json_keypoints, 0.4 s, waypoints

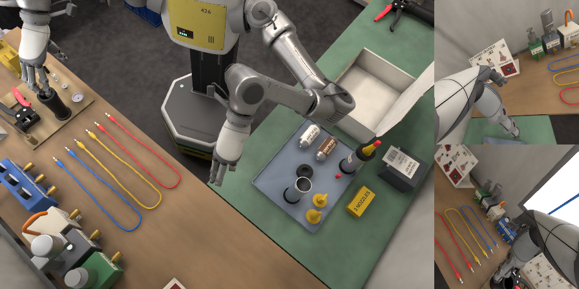R 542 -281 357, 0 0 -100, 100 0 0, 104, tips 9 -10 133, 25 112 135, 7 113 135, -11 113 131. L 627 247 302, 0 0 -100, -100 0 0, 104, tips 9 10 133, 26 -112 135, 6 -113 135, -10 -43 72. Base. Camera 914 295 1057, -40 -9 -91, -29 96 3
{"right": {"points": [542.4, -281.0, 477.4, 480.2, -281.0, 357.6, 603.9, -280.9, 357.3], "thumb": [8.8, -10.0, 133.1], "index": [24.9, 112.2, 134.9], "middle": [6.5, 112.7, 135.3], "ring": [-11.4, 113.1, 131.4]}, "left": {"points": [627.1, 246.7, 421.9, 565.0, 246.8, 302.0, 688.7, 246.5, 301.7], "thumb": [8.8, 9.8, 133.1], "index": [25.9, -112.4, 134.9], "middle": [6.5, -112.5, 135.3], "ring": [-10.4, -43.2, 71.7]}, "base": [0.0, 0.0, 0.000]}

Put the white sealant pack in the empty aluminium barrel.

{"right": {"points": [541.6, -280.4, 477.8, 479.6, -280.4, 357.9, 603.3, -280.3, 357.8]}, "left": {"points": [579.0, 296.3, 379.1, 524.4, 311.4, 262.3, 620.1, 286.5, 256.3], "thumb": [11.6, -5.8, 134.0], "index": [25.7, -100.4, 135.1], "middle": [6.5, -98.3, 135.3], "ring": [-10.5, -43.3, 71.5]}, "base": [0.0, 0.0, 0.001]}
